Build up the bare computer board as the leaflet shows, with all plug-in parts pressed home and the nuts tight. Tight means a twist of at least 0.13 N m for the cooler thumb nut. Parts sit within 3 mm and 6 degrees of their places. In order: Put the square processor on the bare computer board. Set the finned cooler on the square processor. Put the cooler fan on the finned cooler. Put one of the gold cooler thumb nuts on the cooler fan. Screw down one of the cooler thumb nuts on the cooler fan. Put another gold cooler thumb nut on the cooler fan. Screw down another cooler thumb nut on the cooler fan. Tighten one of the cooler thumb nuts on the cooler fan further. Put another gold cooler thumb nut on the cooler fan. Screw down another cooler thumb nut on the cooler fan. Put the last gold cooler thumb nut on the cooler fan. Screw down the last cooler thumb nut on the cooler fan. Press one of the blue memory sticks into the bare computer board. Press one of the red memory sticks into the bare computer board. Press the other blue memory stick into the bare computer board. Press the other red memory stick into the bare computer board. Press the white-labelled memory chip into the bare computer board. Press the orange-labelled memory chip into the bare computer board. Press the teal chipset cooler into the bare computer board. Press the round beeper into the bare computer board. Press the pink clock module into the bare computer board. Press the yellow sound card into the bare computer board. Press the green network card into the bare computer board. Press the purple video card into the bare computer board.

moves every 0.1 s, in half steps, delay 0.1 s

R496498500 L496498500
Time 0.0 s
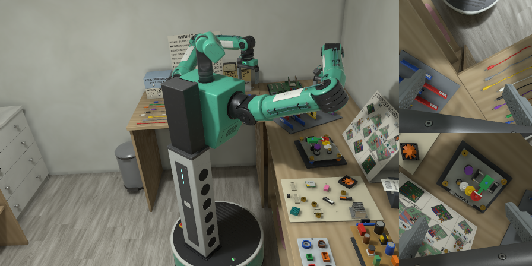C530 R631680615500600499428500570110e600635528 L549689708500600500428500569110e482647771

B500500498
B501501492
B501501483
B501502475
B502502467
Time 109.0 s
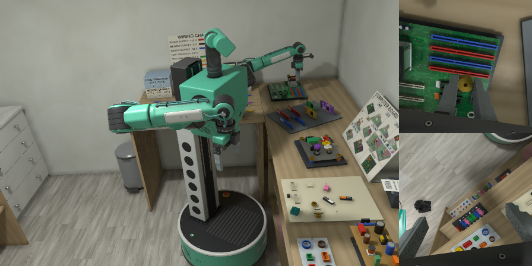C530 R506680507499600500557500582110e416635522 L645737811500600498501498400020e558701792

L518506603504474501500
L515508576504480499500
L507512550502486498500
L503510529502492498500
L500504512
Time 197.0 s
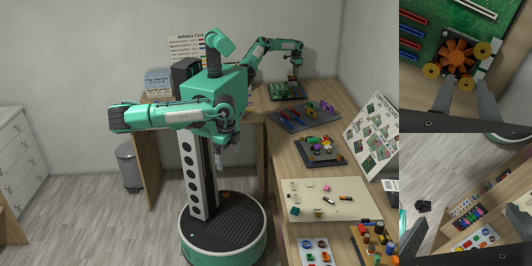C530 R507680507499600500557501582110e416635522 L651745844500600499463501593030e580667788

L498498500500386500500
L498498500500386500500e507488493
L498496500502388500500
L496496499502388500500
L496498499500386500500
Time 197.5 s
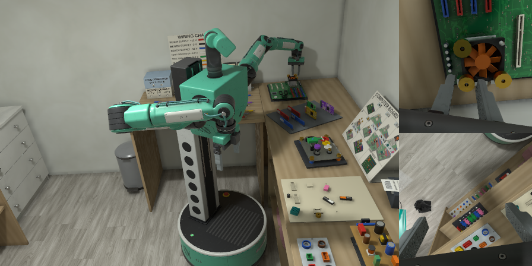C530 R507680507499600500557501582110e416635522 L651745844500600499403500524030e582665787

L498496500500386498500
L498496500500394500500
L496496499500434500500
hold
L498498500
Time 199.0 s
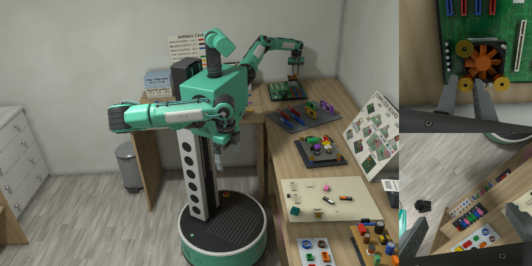C530 R507680507499600500557500582110e416635522 L650745844500600500404500527022e581665788

hold
L500496500498538498500
L500496500498576498500
L500498498500590498500
L498498498500586498500
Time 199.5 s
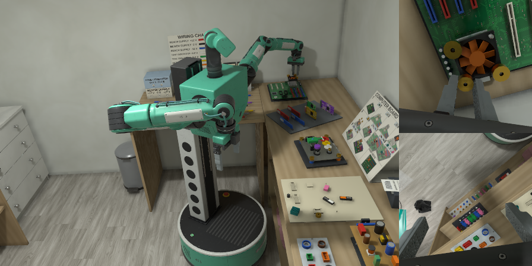C530 R507680507499600500557501582110e416635522 L650745845500600499420501560021e581666788

L498498498500554500500
L500498498500522500500
hold
hold
L500498498500538500500
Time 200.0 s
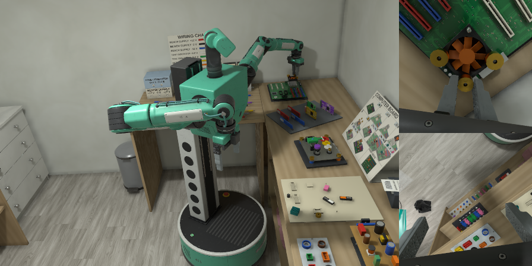C530 R507680507499600500557500582110e416635522 L650745844500600499443501582021e580666788

L500498498498568500500
L500498498498552498500
L498498498500520498500
hold
hold
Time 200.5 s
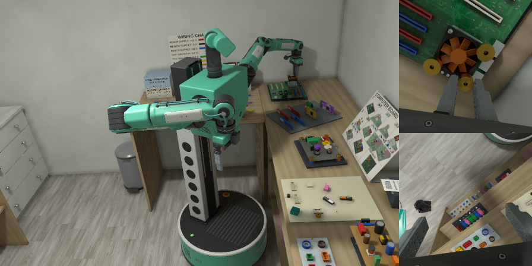C530 R507680507499600500557501582110e416635522 L651745845501600499473501596022e580667789

L498498498500500500517
hold
hold
L496496499500500500500
L496494497
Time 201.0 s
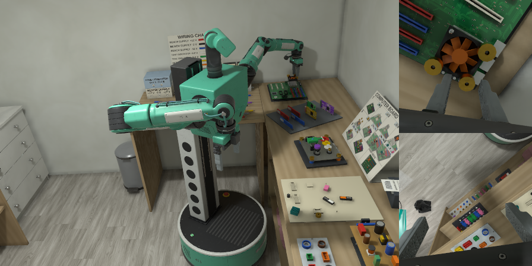C530 R507680507499600500557500582110e416635522 L651745844500600499473501596039e580667789

L496480487e491480503
L495466473
L491460448
L489464425
L487464402
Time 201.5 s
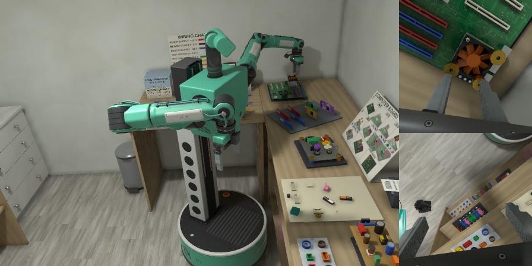C530 R507680507499600500557501582110e416635522 L649738834500600500473500596039e571657790

L485464388
L483464387
L486468396
L488474417
L491482437
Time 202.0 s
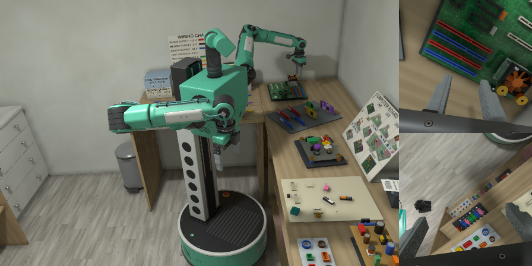C530 R506680507499600500557501582110e416635522 L646729806501600500473500596039e559645790

L494490466
L498496489
hold
hold
B500499500
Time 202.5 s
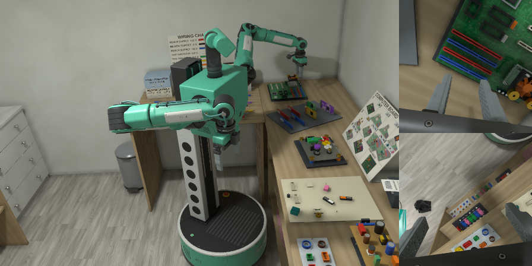C530 R507680507499600500557500582110e416635522 L646728802500600500473500596039e558644789

B500490500
B501476500
B502464500
B502461500
L495492495502500500500 B502469500
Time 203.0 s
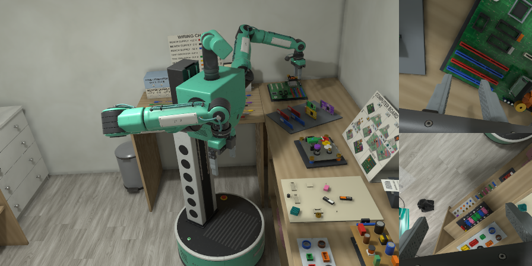C530 R499680495499600500557500582110e408635510 L639727790501600500473500596039e551643778

B501485500
hold
hold
hold
hold
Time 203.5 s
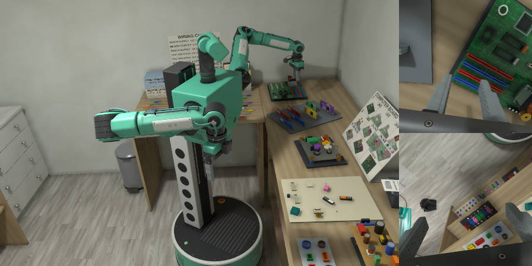C530 R499679494499600500557501582110e407635507 L638729789500600500473500596039e550644775

hold
hold
hold
hold
hold
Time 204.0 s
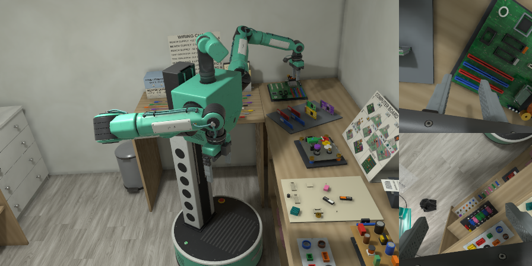C530 R498680493499600500557500582110e407635507 L637728788500600500473500596039e550644775

hold
L499498496
L504500490498500500500
L510504479496502499500
L518508469494502499500
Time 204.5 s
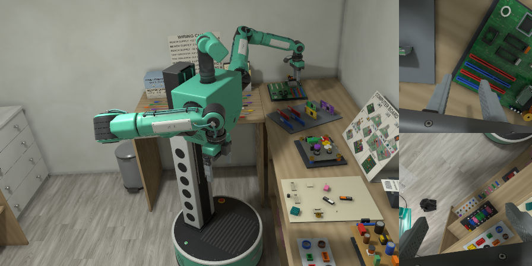C530 R498680492499600500557500582110e407635507 L638728785500600499473501596039e551644775

L524512455492502499500
L528514444490502498500
L534514431488504498500e526532505
L539514417484504499500e532540504
L541514406482506499500e536538500
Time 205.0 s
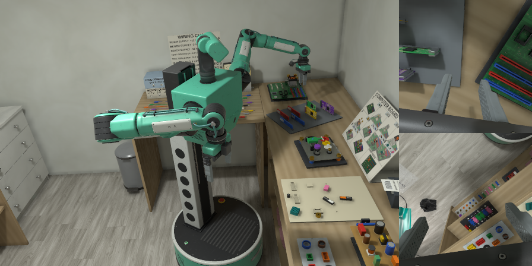C530 R498680492499600500557500582110e407635507 L647732769501599488476512596039e558651776

L543514394482506499500e543540497
L545508380480506499500e548542494
L546504368478506500500e555544489
L541498359478508500500e559550486
L539492348475508502500
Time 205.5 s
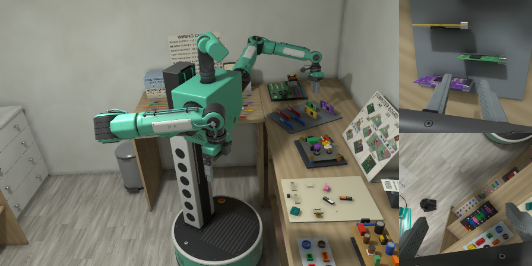C530 R498680492499600500557500582110e407635507 L660735735499595470482529594039e571663773

L534488341473508503500
L527484336475508506500
L521478333475506506500
L514474330474506510500
L508472329476504512500
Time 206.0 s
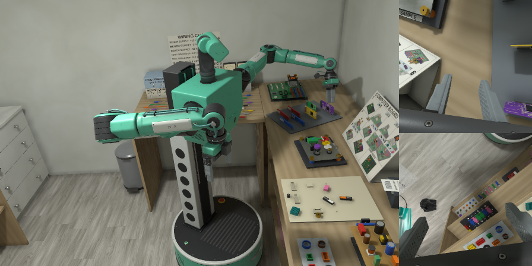C530 R498680492499600500557500582110e407635507 L667730691491585449486550586039e591676764

L500472327477504516500
L492468328478504519500e578542428
L484464327480502521500e575532422
L474458325482502523500e572532413
L462454325483504525500e570530405
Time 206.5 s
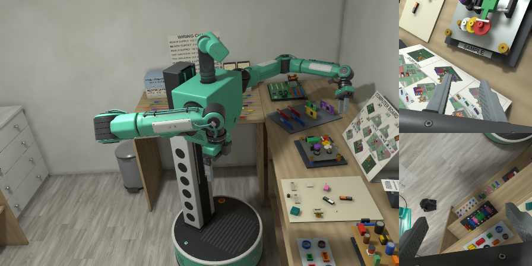C530 R498680492499600500557500582110e406635507 L664722644474571434477562576039e611687744

L451448327485506526500e564522400
L442440331489508527500e560516393
L433438338494510525500e555510386
L426440345496510524500
L424446355500510520500
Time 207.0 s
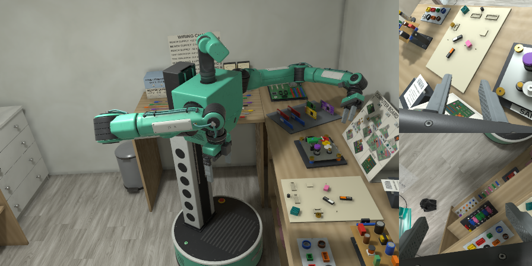C530 R498680492499600500557500582110e406635507 L648707598453557432468560573039e627691714

L428458367505512515500
L434472379512512510500
L441488386518510503500
L448502393521508496500
L454512403522508490500
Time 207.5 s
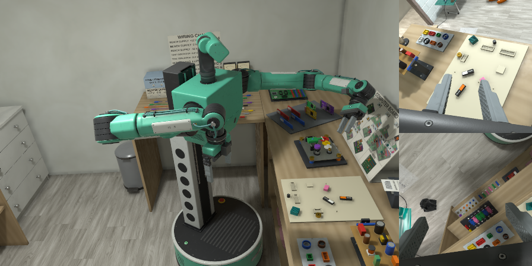C530 R498680492499600500557500582110e406635507 L633701568443560444471549582039e632689687

L459516410525506486500e490478383
L462518416525504484500e483482379
L461518422525502482500e476480384
L460514428524502480500e470476391
L461514434524502478500e465472398
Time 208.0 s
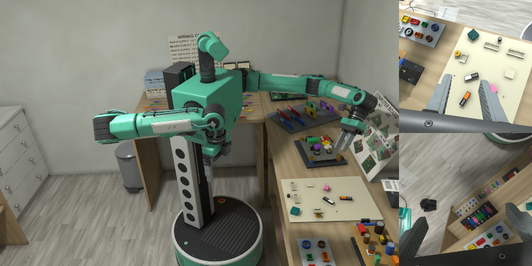C530 R498680492499600500557500582110e406634507 L622706543450578463481531593039e629683655

L460510438522500478500e460474402
L461506444520498477500
L460502450520498477500
L461500455518498479500
L463500459516498478500e449484430
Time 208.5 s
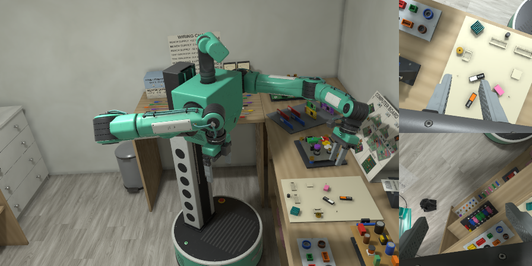C530 R497680492499600500557500582110e406635507 L610708526469594483485513598039e616673626

L465498465514496478500
L467496470514496480500
L470492474511496482500
L472492477509496481500
L473494481509498483500e456492460
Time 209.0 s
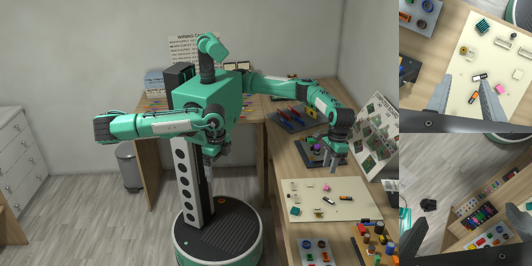C530 R497680492499600500557500582110e406635508 L601708517487599494483504598039e603668612

L476494486507498485500e462496463
L480494488506498489500
L485494491504498490500
L487494494503498492500
L488494498503498492500
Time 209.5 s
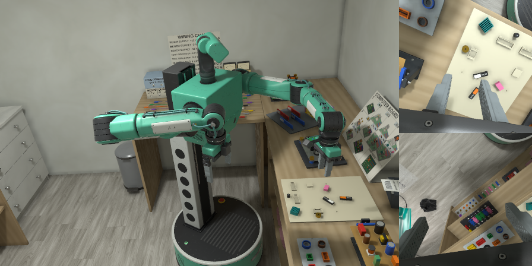C530 R497680492499600500557500582110e406635508 L596707513498600500481500598039e596666605

L492496501
hold
L500498502
hold
hold
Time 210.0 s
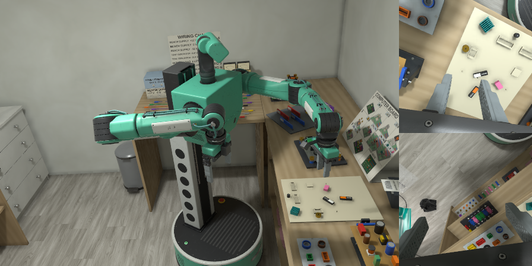C530 R497680492499600500557500582110e406635508 L596706512500600500481500598039e594665604

hold
hold
L499498506
L501498508
hold
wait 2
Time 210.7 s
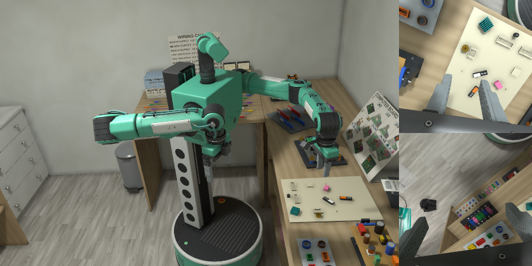C530 R498680492499600500557500582110e406635508 L596706513500600500481500598039e595665605

L497524504500504500500
L499554504498508500500
L499582504498512500500
L499600504500518500500
L497612504500522500500
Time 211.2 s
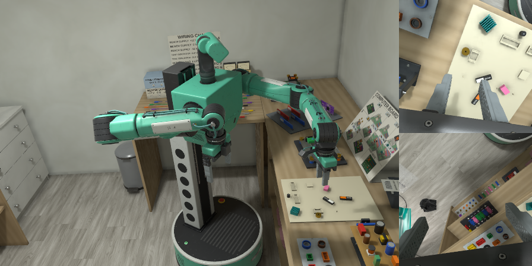C530 R498680492499600500557500582110e406635507 L596723513500600500490500600039e597675606

L497614504500522500500
L499602504498518500500e494554497
L499586504498514500500e492540497
L499566504498508498500
L497548504500506500500
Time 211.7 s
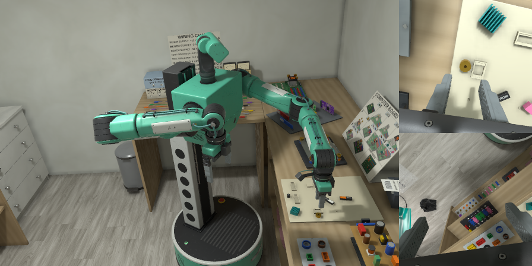C530 R498680492499600500557500582110e406635508 L596749513500600500505500600039e597689606

L497522504
L499504504
hold
hold
L500526502498500498500
L500552502
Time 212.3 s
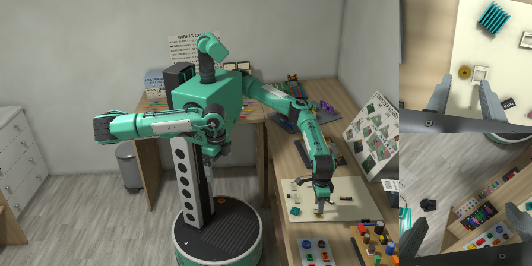C530 R497680492499600500557500582110e406635508 L596755513501600499507500600039e596692606

L500550502
L502528502
L499512504
hold
hold
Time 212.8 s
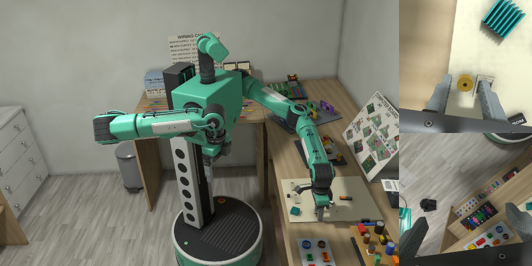C530 R497680492499600500557500582110e406635508 L596763513501600499507501600039e594696606

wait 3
L500496502
hold
hold
L500498502
hold
L500498502500500500480
hold
hold
L497496504498500500495
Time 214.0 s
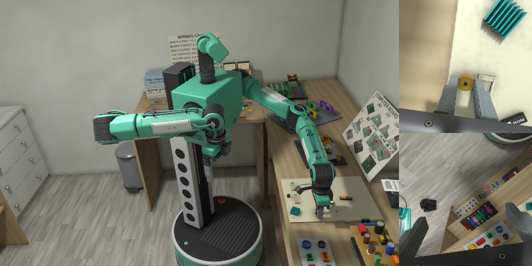C530 R497680492499600500557500582110e406635508 L596763512501600500507500600022e594696605

L497492504
L499474504500500500500
L501450506
L502422523500496500500e530456515
L506406546500490500500
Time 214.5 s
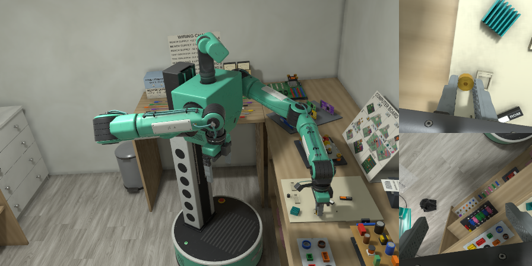C530 R497680492499600500557500582110e406635508 L596755513501600499506501600022e598691608

L512410583500482500500
L514428616502474502500
L516452639502470502500e587484615
L518476649502466502500e579492626
L518490653502464502500
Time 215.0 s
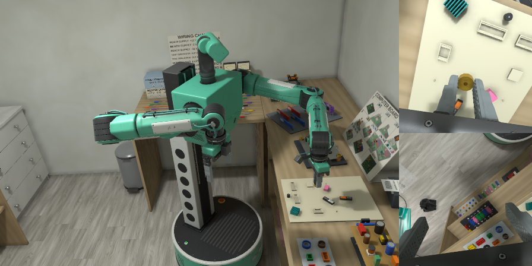C530 R498680492499600500557500582110e406635508 L599737536502600499489502599022e616684628

L518498653502462502500
L518500653502460500500
L517500655502458500500e533504638
L517500655502456502500e523500646
L517498655502456502500e511496646
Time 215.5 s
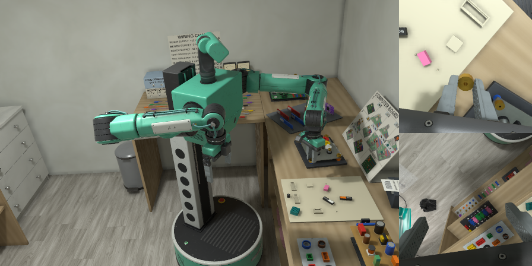C530 R498680492499600500557500582110e406635507 L605736580502600499451502587022e632685674

L518500653502452502500
L518500653502450502500
L518500653502448500500
L518498653502446500500
L518500653502444500500e441486662
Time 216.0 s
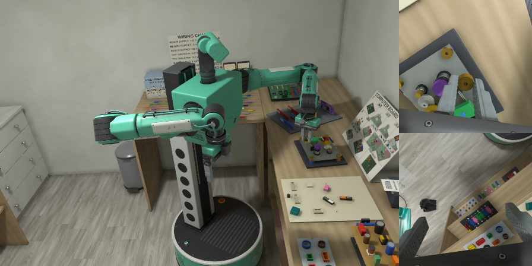C530 R498680492499600500557500582110e406635507 L609736616501600499421502561022e629685707

L517500645502446500500e430482646
L510500595502464502500
L503500543502484502500
L502500514502494500500
L501498508500494500500
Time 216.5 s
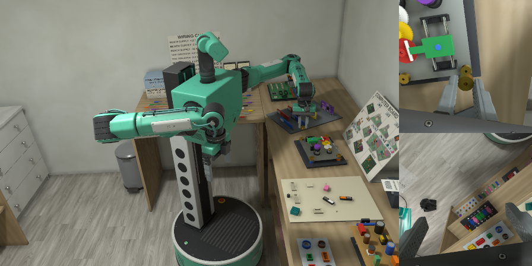C530 R497680493499600500557500582110e406635507 L613736645500600500404500528022e616682738

L500498512500494500500
L499498516500496500500
L500500514500496500500
L500500512500496500500
L502498513500496500500
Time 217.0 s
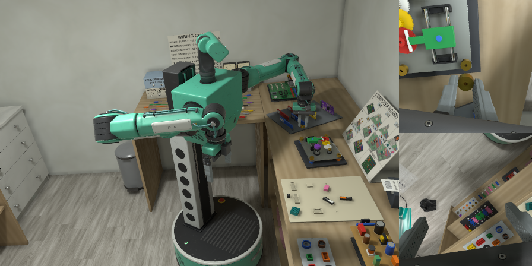C530 R498680492499600500557500582110e406635507 L613736648500600501403500523022e614682741

L502498513500496500500
L500498512500496500500
L500498512500494498500
L500498512
L500500512500496500500
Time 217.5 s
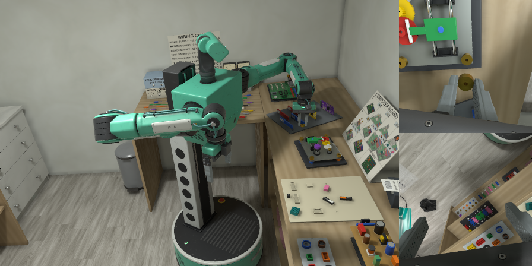C530 R498680492499600500557500582110e406635507 L614736652501600501402501518022e611681744

L500500512500496500500
L500498512500494500500
L500498514
L500498514500496500500
L500498512500496500500
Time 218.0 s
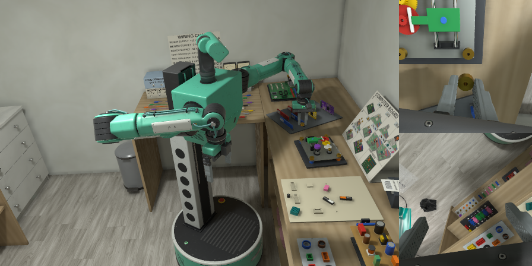C530 R498680492499600500557500582110e406635507 L614736655501600501401501515022e608681747

L500498512500496500500
L500498512500494500500
L500498510
Re502500498 L499498508498498500500e493524507
L499500508498496500500e491540505
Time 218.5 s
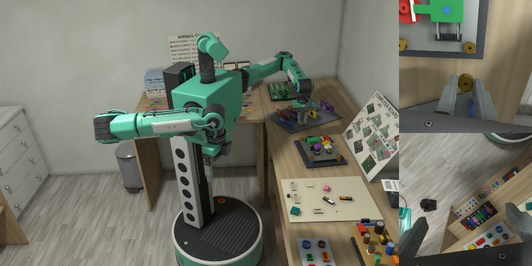C530 R498680492499600500557500582110e406635507 L615736657501600501401501511022e606682750

L500502514500494500500e489542506
L503498517500494500500e487540506
L502496514500496500500e487546504
L499498516500494500500e483558503
L500500520500492500500e479560504
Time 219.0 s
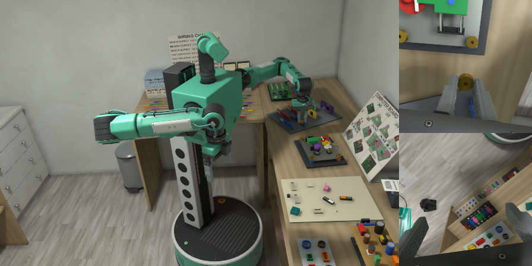C530 R498680492499600500557500582110e406635507 L615736661500600500400500506022e602694752

L502500521500492500500e481546503
L503498519500492498500e483540503
L501498518500492498500e484536501
L499500518502494500500e486534502
L501498518502494500500e486530502
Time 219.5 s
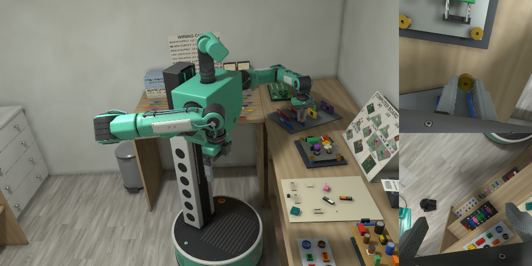C530 R498680492499600500557500582110e407635507 L616736666501600500400501499022e597704754

L501498518500494500500e483528503
L501500518500494500500e483526505
L501500516500494500500e485524503
L501498518500492500500e485520503
L501498518500492500500e485518505
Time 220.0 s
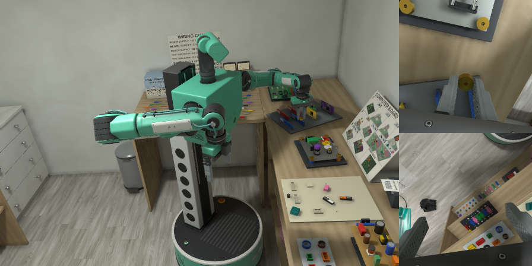C530 R498680492499600500557500582110e407635507 L616736670500600500400500493022e592711755

L499498518500494498500e485516503
L501498516500494498500e485514503
L501500516500494500500e487512504
L501500518500494500500e485514503
L501498527502490500500e481518507
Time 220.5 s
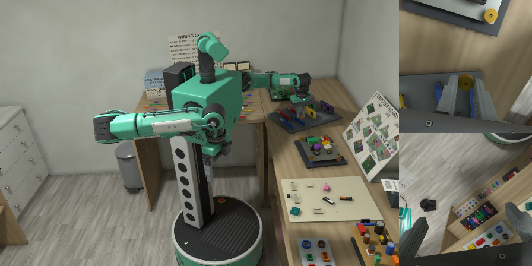C530 R498680492499600500557500582110e407635507 L617736675500600500401500487022e588715757

L506498558500476500500
L510500593500464500500e420528537
L512500614500456500500e408510547
L514500626502452498500e404496548
L517500637502448498500e403494542
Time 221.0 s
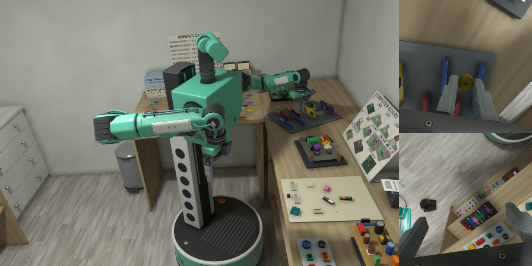C530 R498680492499600500557500582110e406635507 L620736696500600499409500458022e567720766

L518498641502448500500e411494535
L513498602502464500500e444494521
L505498543502484498500e478494508
hold
hold
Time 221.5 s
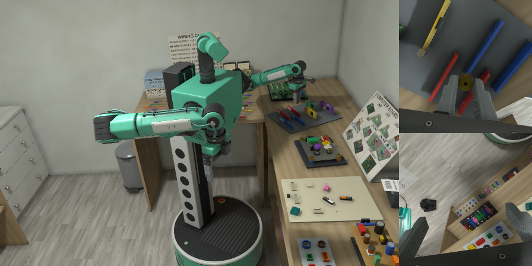C530 R498680493499600500557500582110e407635507 L623736720500600500426500432022e554719770

hold
hold
hold
L498500500
hold
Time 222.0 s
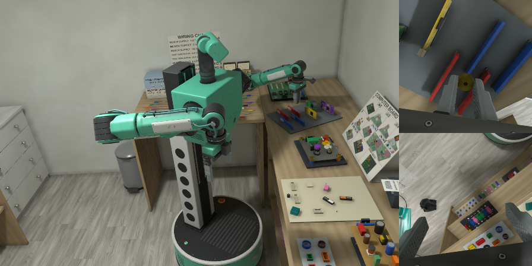C530 R498680492499600500557500582110e407635507 L623736720501600500426501432022e554719771

L498500500
hold
hold
L499498504
L500498524500504502500e486482512
L503500549500508502500e475478516
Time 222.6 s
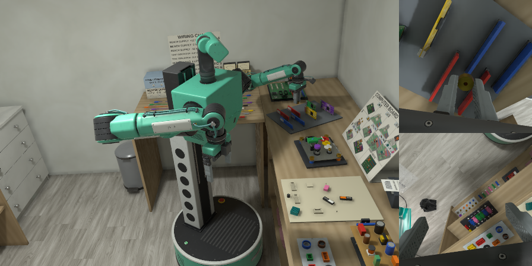C530 R498680492499600500557500582110e407635507 L623736722500600500426500433022e553718771

L507500578498512502500e463492512
L511500601498512500500e462502506
L514500616e465502504
L515502624502494498500e473498503
L516502627502476498500e481498503
